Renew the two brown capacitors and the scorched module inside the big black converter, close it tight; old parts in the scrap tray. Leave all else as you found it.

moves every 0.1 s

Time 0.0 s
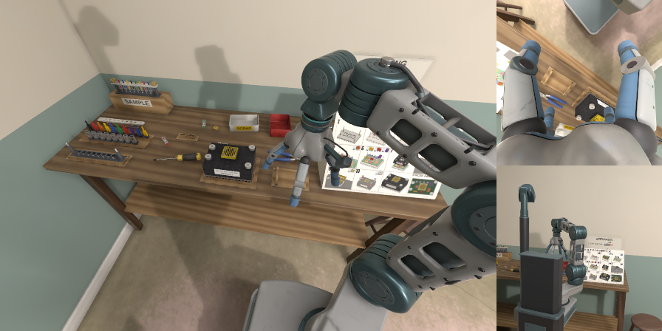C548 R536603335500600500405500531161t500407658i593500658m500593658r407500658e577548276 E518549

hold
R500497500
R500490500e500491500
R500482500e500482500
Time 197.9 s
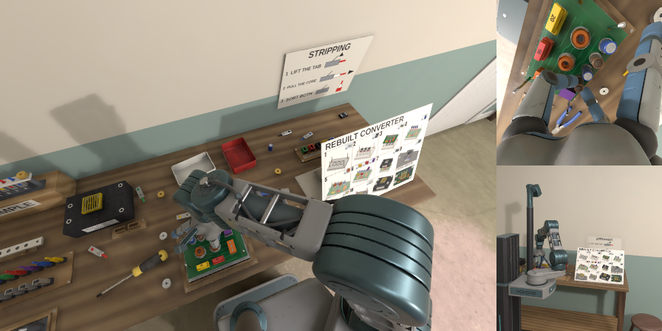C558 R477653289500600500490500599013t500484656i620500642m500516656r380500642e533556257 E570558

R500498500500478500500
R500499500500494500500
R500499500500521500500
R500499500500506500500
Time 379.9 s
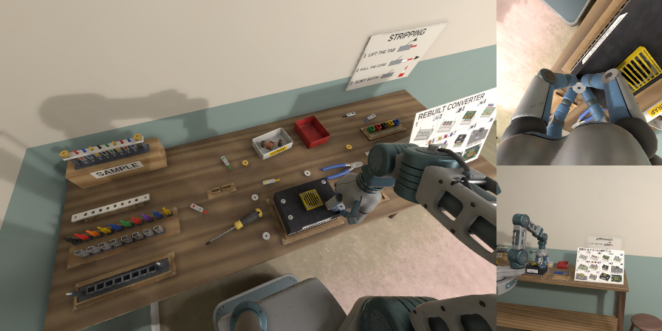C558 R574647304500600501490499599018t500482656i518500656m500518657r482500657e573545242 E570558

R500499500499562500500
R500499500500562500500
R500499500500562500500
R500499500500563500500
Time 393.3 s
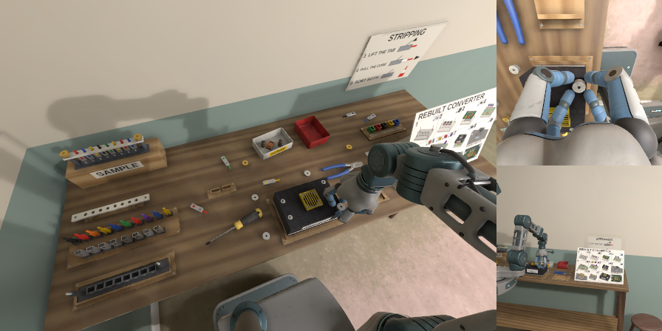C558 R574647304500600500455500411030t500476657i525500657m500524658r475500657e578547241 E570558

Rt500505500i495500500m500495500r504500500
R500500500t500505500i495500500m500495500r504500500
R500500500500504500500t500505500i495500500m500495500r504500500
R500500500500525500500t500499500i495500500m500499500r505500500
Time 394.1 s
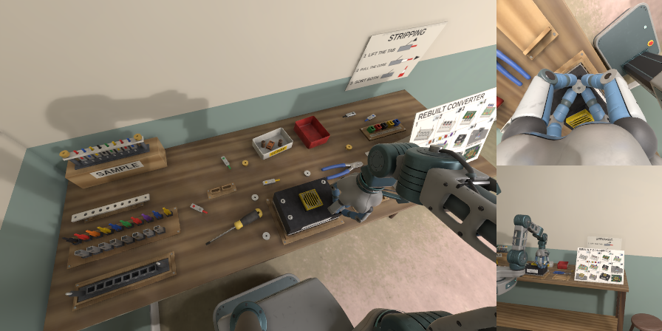C558 R574647304500600500406500466019t500481657i518500657m500519657r480500657e577546241 E570558

R500499500500561500500
R501499500500562500500t500527483i462500471m500460470
R501499500500562500500
R501499500500561500500
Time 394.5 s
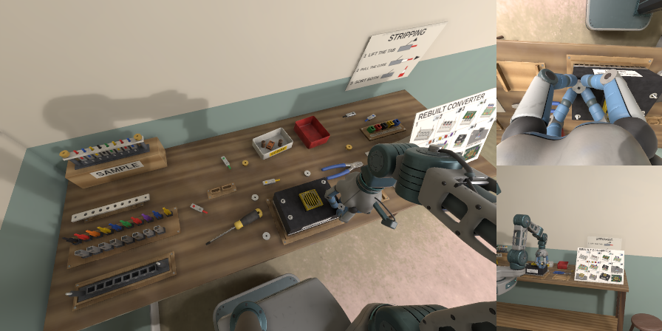C558 R574647304500600500414500551018t500482656i517500656m500518657r481500657e576546242 E570558

R501499500500561500500
R501499500500562500500
R501499500500562500500
R501499500499561500500
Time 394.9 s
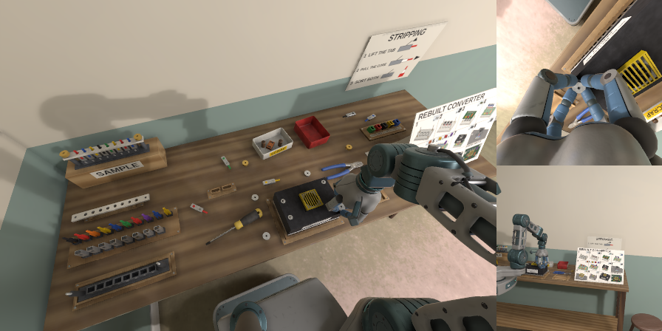C558 R574647304500600501484499599018t500482656i517500656m500518657r481500657e574546242 E570558

R501499500499561500500
R502499499500562500500
R502499499500562500500
R502499499500562500500
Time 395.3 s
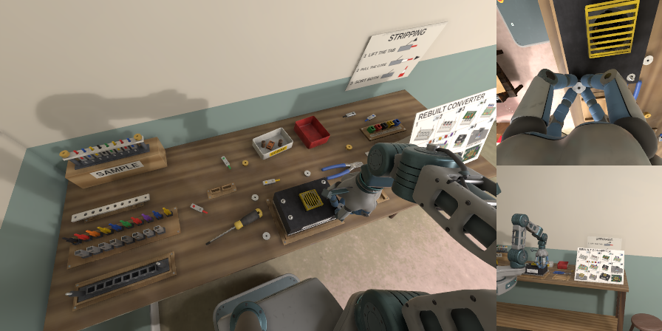C558 R574647305500600500566500575018t500482656i517500656m500518657r481500656e571545242 E570558

R501499499500562500500
R501499499500562500500
R501499499500558500500
R501499499500537500500
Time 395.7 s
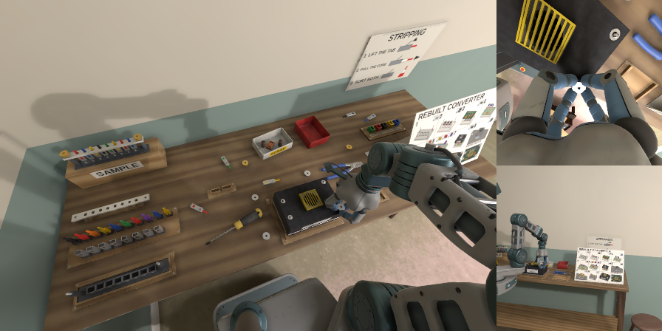C558 R574647304500600500600500500018t500482657i517500656m500518657r481500657e567545243 E570558

R501499499500515500500
R501499499500504500500
hold
hold
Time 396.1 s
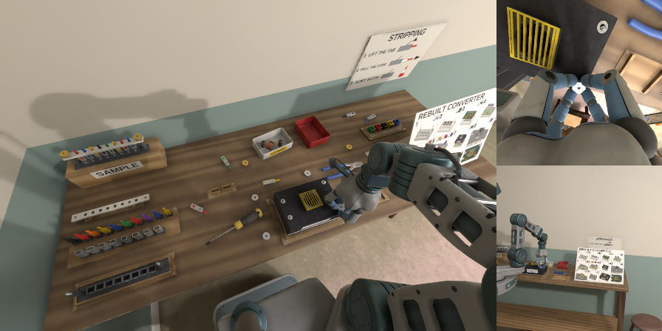C558 R574647304500600500599500488018t500482657i517500656m500518657r481500657e566545243 E570558

R501498499t500514493i479500488m500478488r522500488
R501497500t500499500i501500500m500501500r499500500
R500493500500501500500t500498500i502500500m500502500r498500500
R498488501500498500500t500496500i504500500m500504500r496500500
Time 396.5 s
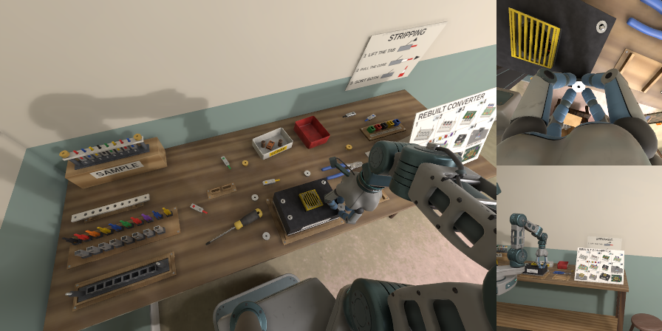C558 R574647304500600500599500487022t500479657i520500657m500520658r478500657e566545242 E570558

R490478502500489500500t500494500i507500500m500507500r494500500
R481470504500479500500
R470467508500467500500
R461469511499458500500i503500500
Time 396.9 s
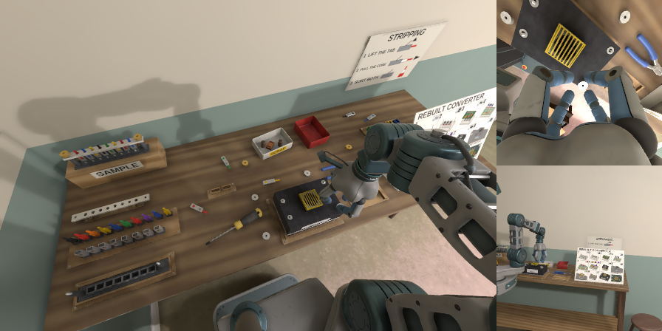C558 R565634307500600501597500523035t500473657i526500657m500527658r473500657e565545238 E570558

R454478513499451500500t500499500
R449487513499448500500
R447495513500446500500
R447499514500445500500
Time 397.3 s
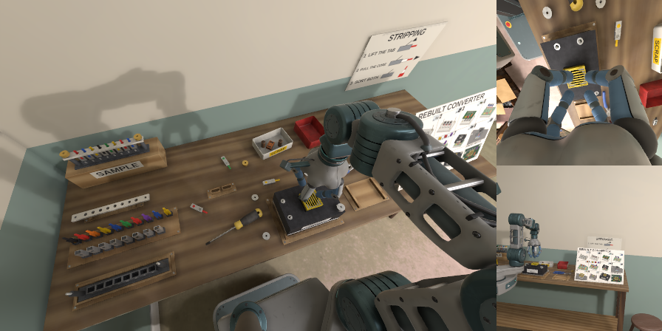C558 R544629312501600500556499583036t500473657i527500657m500527658r473500657e561545243 E570558

R447500514500445501500
R448502513500446501500
R452510512500449501500
R457520511500453500500
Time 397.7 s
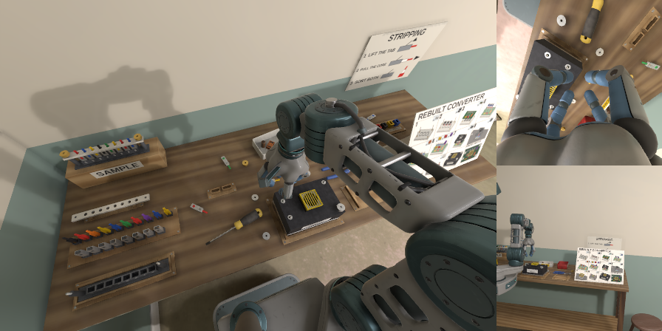C558 R523631318500600500483500599036t500473657i527500657m500527658r473500657e554546254 E570558

R464534509500458500500
R470545507501463501500
R476550506501468501500
R481547505501473501500
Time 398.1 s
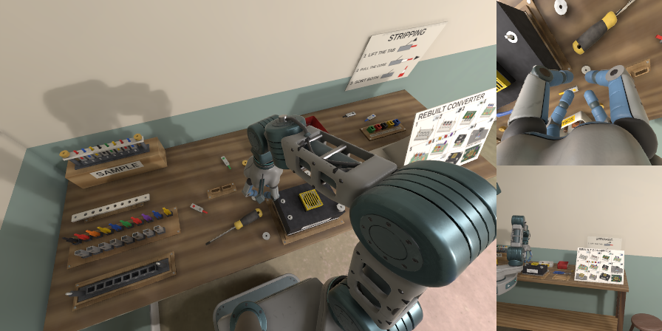C558 R511650321500600500436500577036t500473657i527500657m500527658r473500657e545550265 E570558

R486536503500481500500
R491523502501488500500
R496511501501494501500
hold
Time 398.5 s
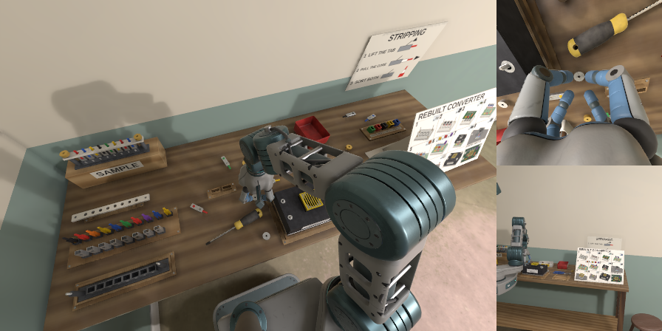C558 R507658322500600500425500566036t500473657i527500657m500527658r473500657e540553271 E570558

hold
hold
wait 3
R500504500
R500508500
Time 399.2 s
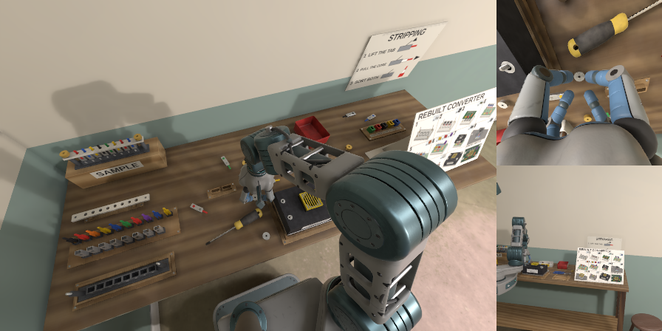C558 R507659322500600500425500566036t500473657i527500657m500527658r473500657e540554271 E570558

R500515500
R500518500
R500519500
R500516499
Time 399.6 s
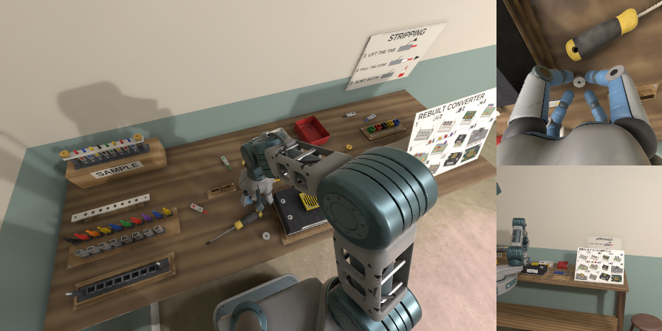C558 R507666322500600500425500566036t500473657i527500657m500527658r473500657e538556274 E570558

R500511499
R500506500
R500503500
hold
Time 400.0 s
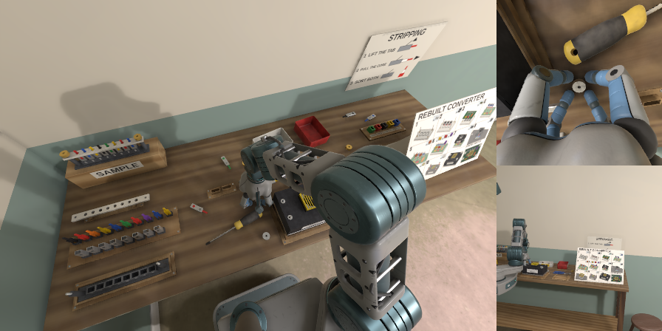C558 R507669322500600500425500566036t500473657i527500657m500527657r473500657e537557275 E570558

hold
Rt500511500i489500500m500489500r511500500
Rt500508497i488500495m500487495r513500495
Rt500517492i474500487m500473486r527500487
Rt500523486i466500477m500465476r534500477
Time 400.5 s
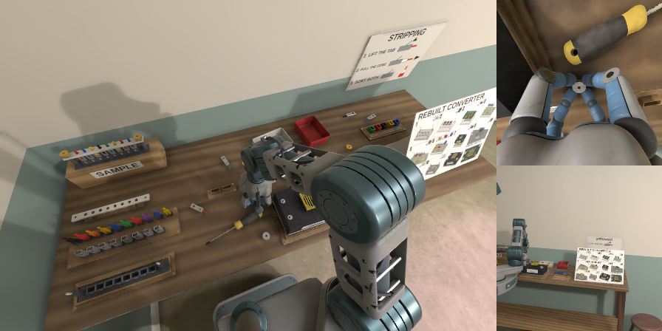C558 R507669322500600500425500566021t500480656i520500656m500519656r481500656e537557275 E570558

Rt500522488i468500480m500468479r532500480
Rt500521489
hold
hold
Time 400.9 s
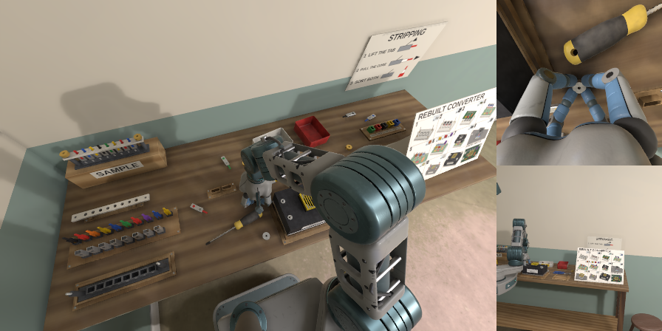C558 R507669322500600500425500566018t500481655i518500655m500518655r482500656e537557275 E570558

hold
R500495500
R500489500
R501478499500496500500
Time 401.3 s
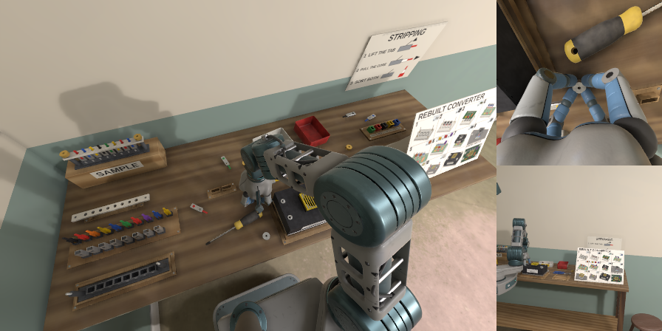C558 R507666322500600500425500566018t500481655i518500655m500518655r482500656e538556274 E570558

R501469499500491500500
R504463497500480499500
R507463495500469499500
R512468492500458500500
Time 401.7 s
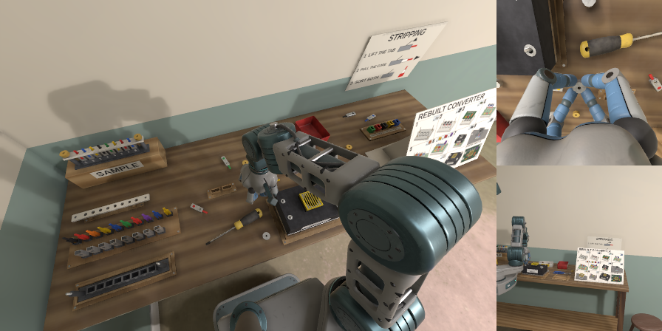C558 R509651320500600501407500537018t500481655i518500655m500518655r482500656e543552267 E570558

R515474489499450500500
R517478487499446499500
R517479487500444499500
R518481488500444500500
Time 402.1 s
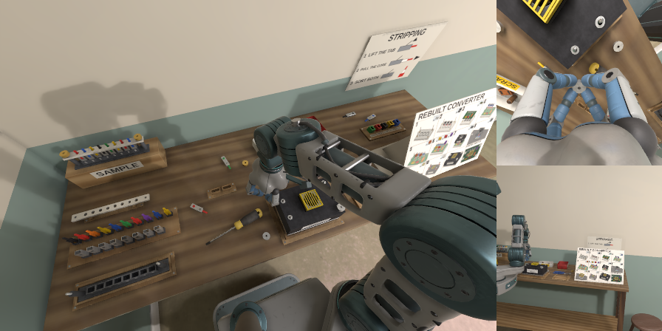C558 R516642315500600501408500461018t500481655i518500655m500518655r482500656e551549260 E570558

R518484489499444500500
R519489491499444500500
R520493492500445500500
R521497494500448500500
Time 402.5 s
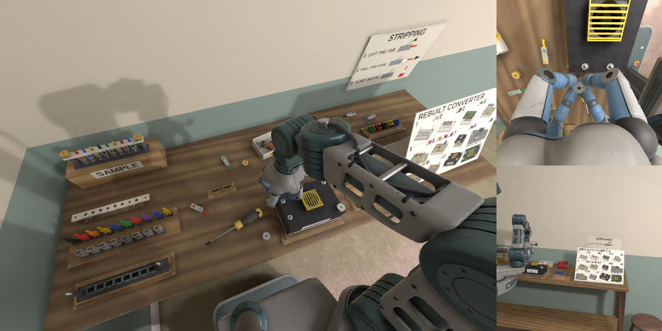C558 R524638311500600500464500407018t500481655i518500655m500518655r482500656e558547254 E570558

R519499495500454500500
R514500497500466500500
R509500498500478500500
R504500499500489499500t500520489i469499480m500469480r532499479
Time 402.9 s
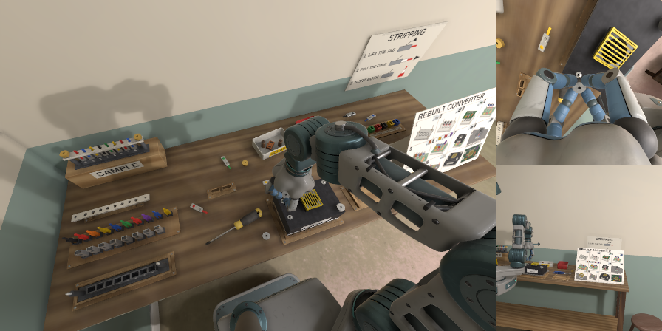C558 R530638310500600500507500400018t500481655i518500655m500518655r482500656e562547251 E570558

hold
hold
hold
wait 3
R500503500
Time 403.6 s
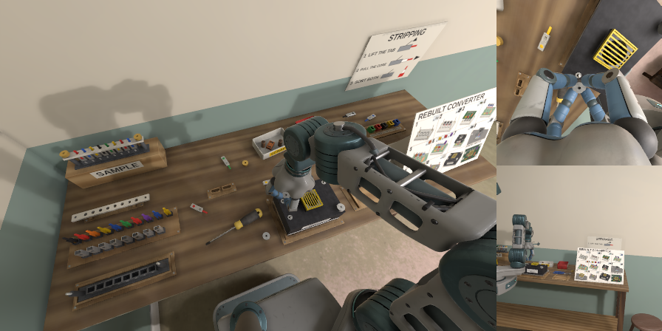C558 R530638310500600500508500400018t500481655i519500655m500518656r482500656e561547251 E570558

R500507500
R500511499
R500514499
R500515499
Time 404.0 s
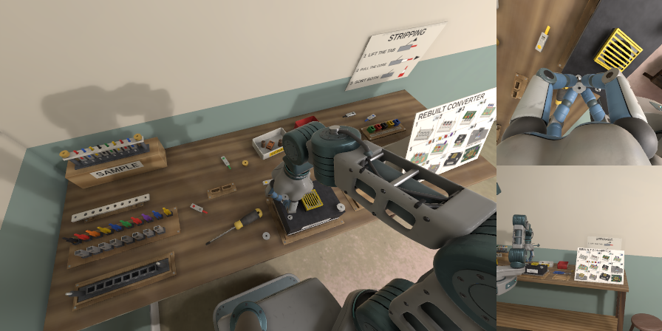C558 R530642310501600500508500400018t500481655i519500655m500518656r482500656e561548252 E570558

R500513500500499501500
R500509500
R501506500
R500504500
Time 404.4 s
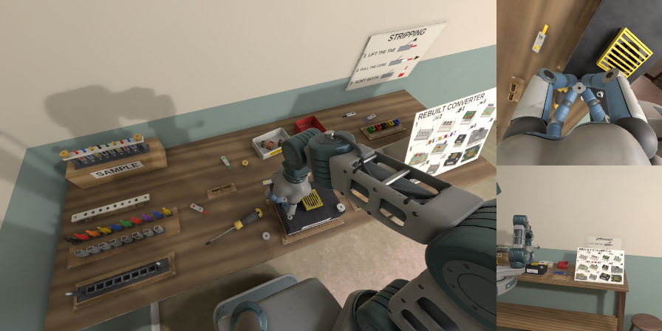C558 R530647310500600500509500400018t500481655i519500655m500518656r482500656e560548254 E570558

R500503499
hold
hold
hold
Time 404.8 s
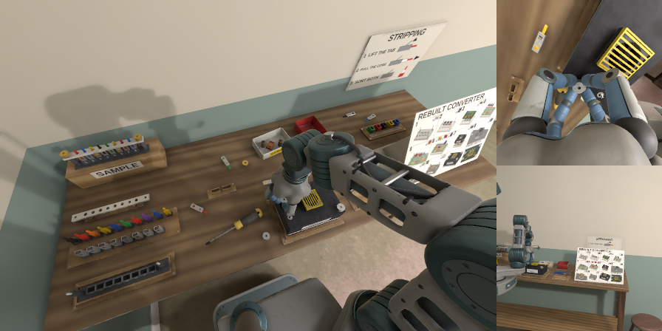C558 R530647310500600500509500400018t500481655i519500655m500518656r482500656e560548254 E570558

R500501500500525500500i469499479m501469480r532499478
R500501500500550500500i469499479m501469480r532499478
R500501500500562499500i469499480m501469480r532499479
R500501500500563499500i469499480m501469480r532499479
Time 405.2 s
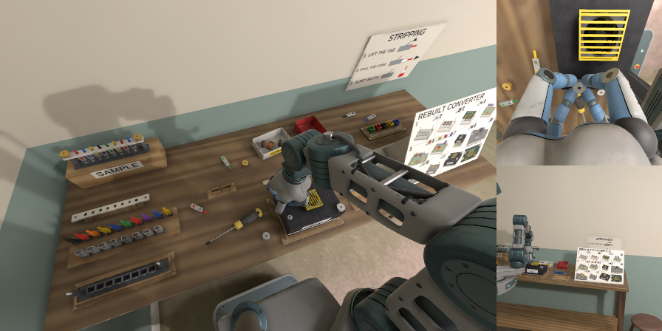C558 R529647310500600500445500416018t500481655i519500655m500518656r482500656e560548254 E570558

R500501500500564500500i469499480m501469480r532499479
R500501500500564500500i468499479m501469480r532499478
R500501500500563500500i468499479m501469480r532499478
R500501500499563500500i468499479m501469480r532499478
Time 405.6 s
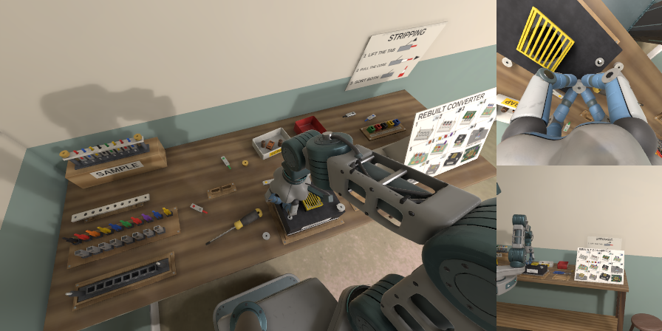C558 R529647310500600500402500480018t500481655i519500655m500518656r482500656e559547254 E570558

R500501500500563500500i469499479m501469480r532499478
R500501500500563500500i469499479m501469480r532499478
R500501500500563500500i468499479m501469480r532499478
R500501500499563500500i468499479m501469480r532499478
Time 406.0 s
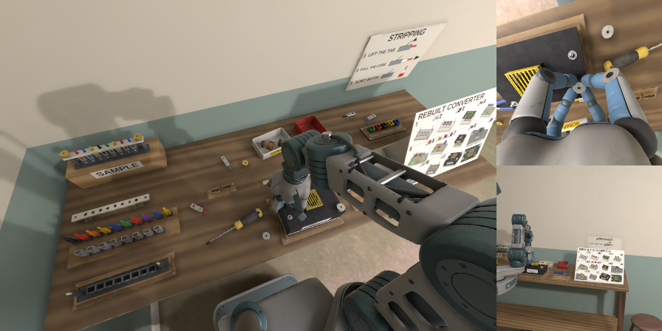C558 R530647310500600501431500572018t500481655i519500655m500518656r482500656e558547254 E570558

R500501500500564500500i468498479m501469480r532498478
R500501500500564500500i469498479m501469480r532498478
R500501500500563500500i469498480m501469480r532498478
R500501500500563501500i469498480m501469480r532498478
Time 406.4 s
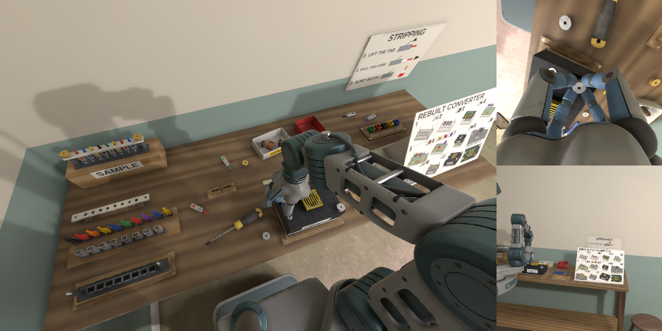C558 R530647310500600500503500600018t500481655i519500655m500518656r482500656e556546253 E570558

R500501499500563500500i468498480m501469480r532498478
R500501499500563500500i468498480m501469480r532498478
R500501500500563500500t500519490i468498479m501469480r532498478
R500501500500562500500i468498479m501469480r532498478
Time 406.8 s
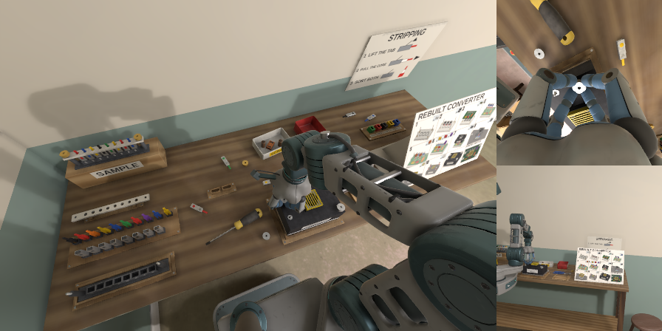C558 R530647310500600500586500550018t500481655i518500656m500518656r482500656e554546253 E570558

R500501499500562500500i468498479m501469480r532498478
R500501499500563500500i468498479m501469480r532498478
R500501499500563500500i468498479m501469480r532498478
R500501500500563500500i468498479m501469480r532498478
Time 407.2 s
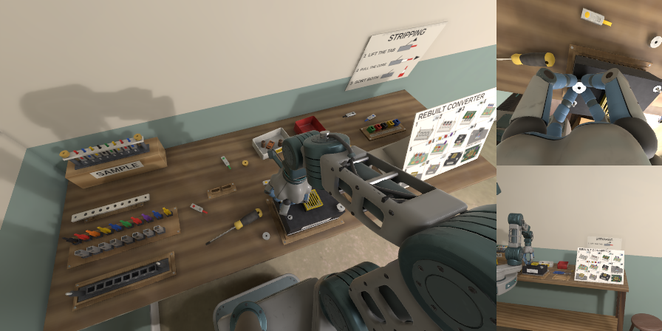C558 R530647310500600500593500464018t500481655i519500656m500518656r482500656e551545252 E570558

R500501500500563500500i468498479m501469480r532498478
R500501500500559500500i468498479m501469480r532498478
R500501500500538500500i468498479m501469480r532498478
Ri468498479m501469480r532498478
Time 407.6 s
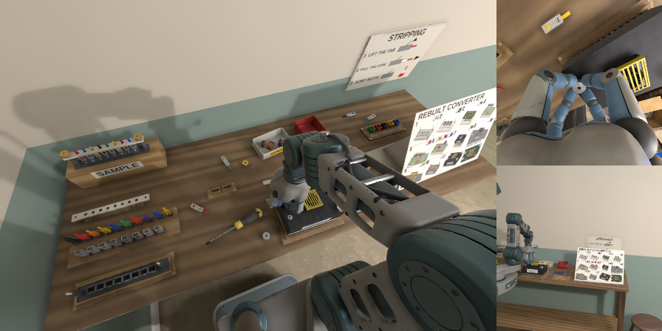C558 R530647310500600500552500415018t500481655i519500656m500518656r482500656e548545251 E570558

Ri468498479m501469480r532498478
Ri468498479m501469480r532498478
Ri468498479m501469480r532498478
R500500500500501500500t500510496i483499491m501483492r517499491
R500498500500503500500t500501500i499500500m500501500r499500500
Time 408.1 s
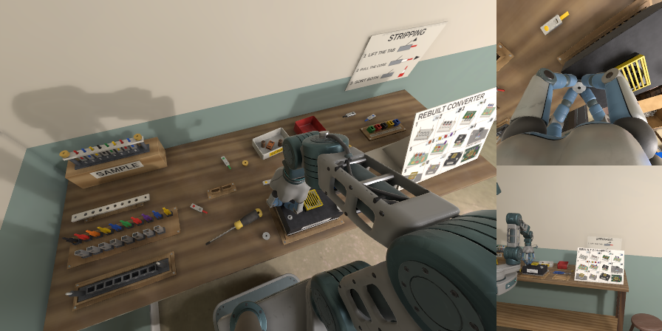C558 R530647310500600500550500413018t500481656i519500656m500518656r482500656e547545251 E570558

R500498500500490500500t500498500i502500500m500502500r498500500
R500499500500464500500t500496500i504500500m500504500r496500500
R500499500500445500500t500497499
R500499500500438500500
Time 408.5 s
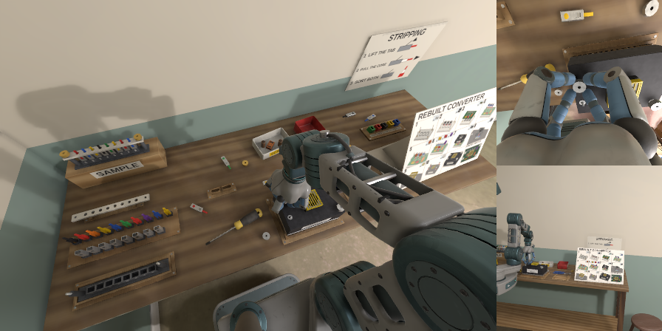C558 R530647310500600500587500451027t500477656i523500656m500522656r478500656e549545251 E570558

R500500500500438500500t500499500i502500500m500502500r498500500
R500500500500438500500t500498501i503500500m500503500r497500500
R500500500500438500500t500497502i503500501m500504501r496500501
R500500500500437500500t500497501i503500501
